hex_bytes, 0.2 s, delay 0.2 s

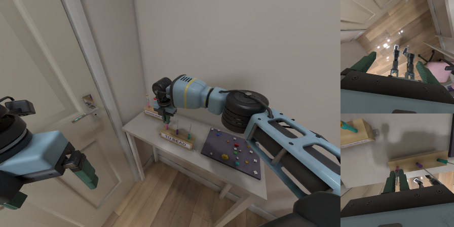R -21 409 481, 5 99 9, 88 0 -47, 11. L -210 239 84, 0 100 0, 97 0 26, 110. Base. Camera 1336, 0 60 80, 100 0 0

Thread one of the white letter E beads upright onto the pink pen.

8028017F7800800800EE3800800800800800800000800800800
